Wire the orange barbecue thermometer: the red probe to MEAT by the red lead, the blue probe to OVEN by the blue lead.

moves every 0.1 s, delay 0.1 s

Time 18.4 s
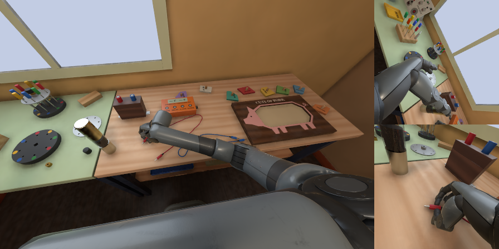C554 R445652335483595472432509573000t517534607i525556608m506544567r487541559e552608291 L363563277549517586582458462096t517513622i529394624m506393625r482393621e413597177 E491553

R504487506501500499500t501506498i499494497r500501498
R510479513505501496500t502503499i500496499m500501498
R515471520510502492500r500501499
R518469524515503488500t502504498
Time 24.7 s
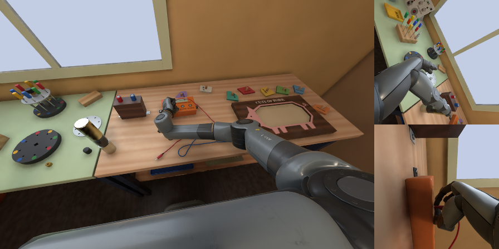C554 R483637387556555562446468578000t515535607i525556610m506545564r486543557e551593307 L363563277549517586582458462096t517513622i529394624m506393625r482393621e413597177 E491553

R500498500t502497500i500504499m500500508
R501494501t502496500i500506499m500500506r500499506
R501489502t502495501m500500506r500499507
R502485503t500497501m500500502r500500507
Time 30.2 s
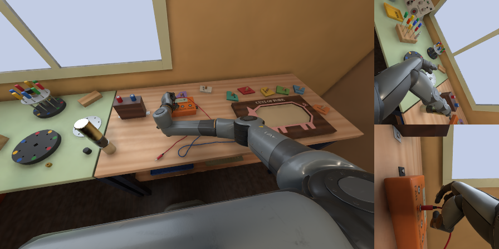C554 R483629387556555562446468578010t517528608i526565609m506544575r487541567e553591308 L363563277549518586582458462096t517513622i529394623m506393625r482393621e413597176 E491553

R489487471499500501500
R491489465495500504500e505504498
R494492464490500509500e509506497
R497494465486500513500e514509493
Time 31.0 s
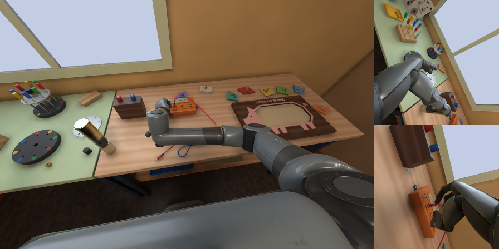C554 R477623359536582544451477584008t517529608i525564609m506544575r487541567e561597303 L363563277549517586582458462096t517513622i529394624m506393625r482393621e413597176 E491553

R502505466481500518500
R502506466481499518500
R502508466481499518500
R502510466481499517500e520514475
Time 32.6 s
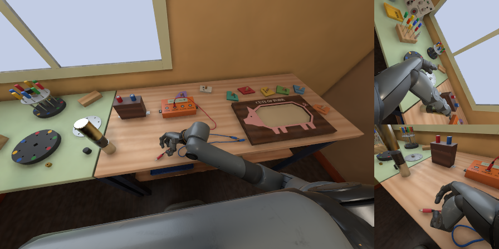C554 R475640313457581460450515585008t517529608i525564609m506544575r487541567e585615266 L363563277549518586582458462096t517513622i529394623m506393625r482393621e413596176 E491553

R495503498503499496500
R491506496507498493500
R486512494510497489500
R484517492512497487500
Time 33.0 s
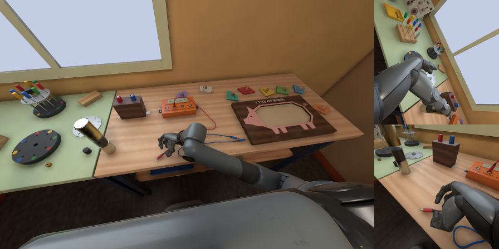C554 R473641312462585464450513585008t517529608i525564609m506544575r487541567e583615267 L363563277549518586582458462096t517513622i529394624m506393625r482393621e413596176 E491553

R488517494511497489500
R494514496508497491500
R498512498504499495500
R500511500
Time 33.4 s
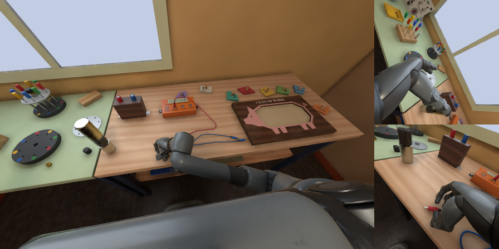C554 R469649310478595476448509585008t517529608i525564609m506544575r487541567e576617270 L363563277549517586582458462096t517513622i529394623m506393625r482393621e413596177 E491553

R501511500500500500500
R500508500
R501505500
hold
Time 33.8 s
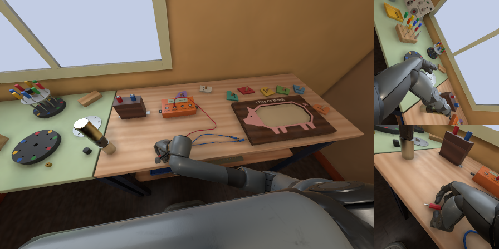C554 R468652310479595478448508585008t517529608i525563608m506544575r487541567e575617269 L363563277549518586582458462096t517513622i529394623m506393625r482393621e413596177 E491553

hold
Rt500501500i500498501
Rt500504500i500496500
hold
Ri500496501
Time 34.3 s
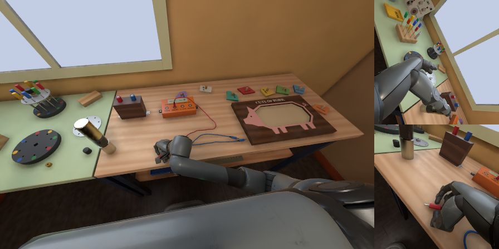C554 R468652311479595478448508585007t517530607i525562608m506544575r487541567e576617269 L363563277549517586582458462096t517513622i529394624m506393625r482393621e413597177 E491553

Ri500496501
Rt500502501i500496501
Rt500500501i500501501
Rt500500499i500499500r500500499
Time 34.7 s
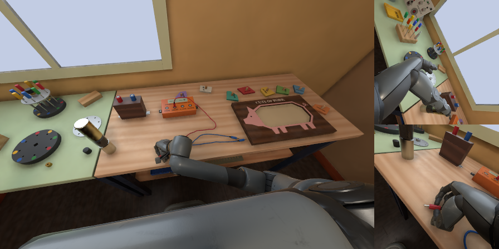C554 R468652311479595478448508585002t518532607i525558609m506544575r487541567e576617269 L363563277549517586582458462096t517513622i529394624m506393625r482393621e413597177 E491553

Rt500502499i500498499m500500497r500500497
hold
Rt500503499i500497499m500500497r500500497
Rm500500497r500500497
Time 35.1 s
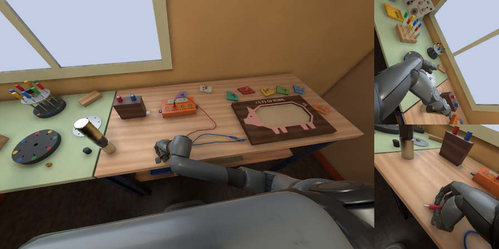C554 R468652311479595478448508585002t518533607i525557608m506544572r487541564e576617269 L363563277549517586582458462096t517513622i529394623m506393625r482393621e413597177 E491553

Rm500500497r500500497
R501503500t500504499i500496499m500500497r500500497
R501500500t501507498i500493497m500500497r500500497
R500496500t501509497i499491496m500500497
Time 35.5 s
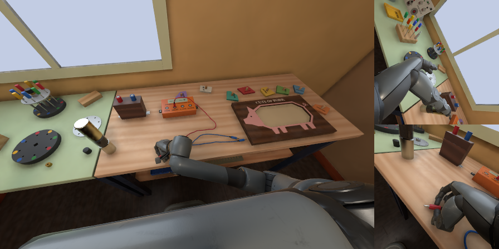C554 R468652311479595478448508585001t517533606i525557608m506544569r487541561e576617269 L363563277549517586582458462096t517513622i529394624m506393625r482393621e413597177 E491553

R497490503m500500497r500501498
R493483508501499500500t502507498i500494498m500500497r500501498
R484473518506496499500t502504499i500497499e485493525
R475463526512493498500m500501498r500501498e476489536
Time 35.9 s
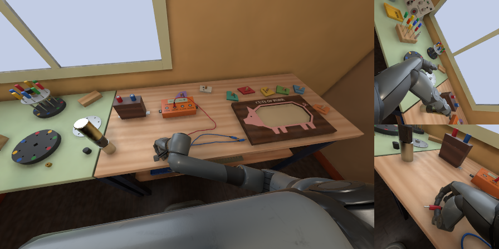C554 R467649312480595478447508585000t516534607i525556608m506544565r487542558e574617271 L363563277549517586582458462096t517513622i529394624m506393625r482393621e413596177 E491553

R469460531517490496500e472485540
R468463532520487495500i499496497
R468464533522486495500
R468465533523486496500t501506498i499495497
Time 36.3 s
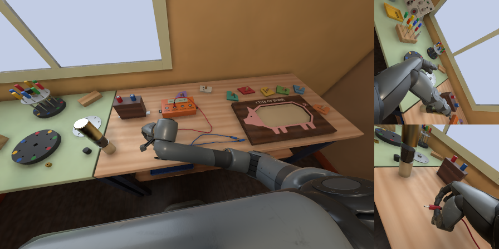C554 R455633325487599498436493576000t517534607i525556609m506545563r486543556e563611287 L363563277549518586582458462096t517513622i529394623m506393625r482393621e413596176 E491553

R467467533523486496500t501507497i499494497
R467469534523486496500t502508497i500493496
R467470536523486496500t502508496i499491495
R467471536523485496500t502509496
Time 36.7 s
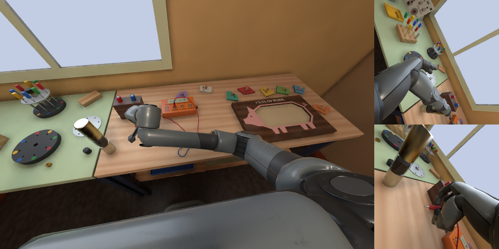C554 R441618341491595529420476555000t517535607i525556608m506545563r486543556e551600301 L363563277549518586582458462096t517513622i529394623m506393625r482393621e413596176 E491553

R467471536523485496500e479469520
R467472536523486496500t502510496i499490495e478469517
R467474537523486496500e477470513
R466476538523486496500
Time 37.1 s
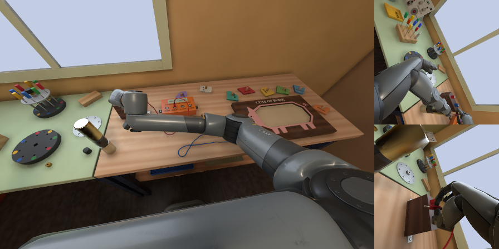C554 R426605358488581557409468527000t517535607i525556609m506545563r486543556e541586309 L363563277549518586582458462096t517513622i529394623m506393625r482393621e413596176 E491553

R466477539523486496500
R467480538522485496500
R474487532519488497500
R482495523514491498500
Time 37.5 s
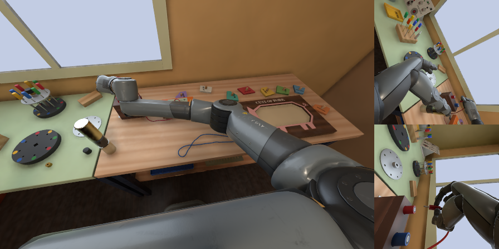C554 R411594375479560578404471497000t516535607i525555609m506545563r486543556e529574312 L363563277549518586582458462096t517513622i529394624m506393625r482393621e413597176 E491553

R491501511508495499500
R498501504503498500500
Rt503509496i499491494
Rt503505498i500494497
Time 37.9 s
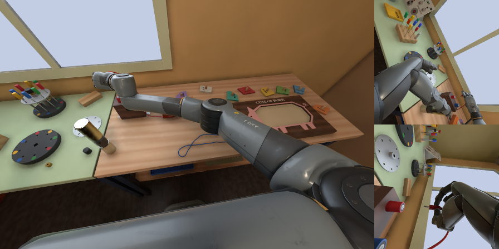C554 R406592381474549583404475485000t516535607i525555609m506545563r486543556e522573309 L363563277549517586582458462096t517513622i529394623m506393625r482393621e413597176 E491553

Ri500495497
Rt502505498
hold
hold
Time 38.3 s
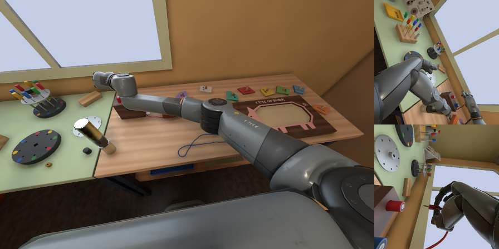C554 R406592382474549583405474485000t517534608i525556609m506545563r486543556e522573309 L363563277549517586582458462096t517513622i529394624m506393625r482393621e413597176 E491553

R502505502
R503512505
R503518504
R501521501
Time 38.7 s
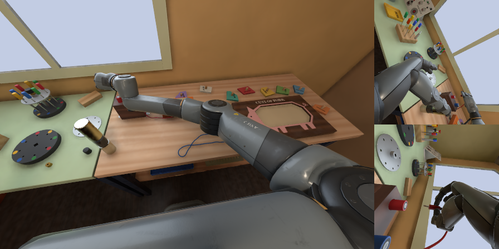C554 R406594383474549583404474485000t517534608i525556609m506545563r486543556e522574309 L363563277549517586582458462096t517513622i529394623m506393625r482393621e413597177 E491553

R500518500
R500514501
R500507501e498499499
Re500497502
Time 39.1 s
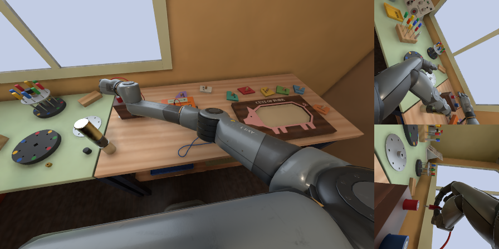C554 R407602383474549583405474485000t517534608i525556609m506545563r486543556e520579305 L363563277549517586582458462096t517513622i529394624m506393625r482393621e413597176 E491553

hold
hold
R500501499499500501500
R500503498
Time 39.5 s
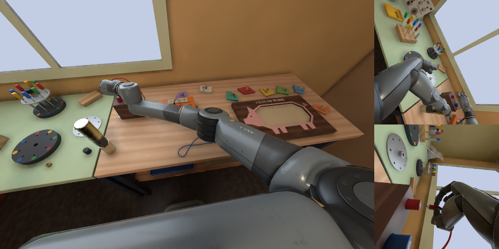C554 R407603383474549583405474485000t517534608i525556609m506545563r486543556e519578306 L363563277549518586582458462096t517513622i529394624m506393625r482393621e413597176 E491553

R500506498
R500506498500500501500
R501505497e503503500
R503504496
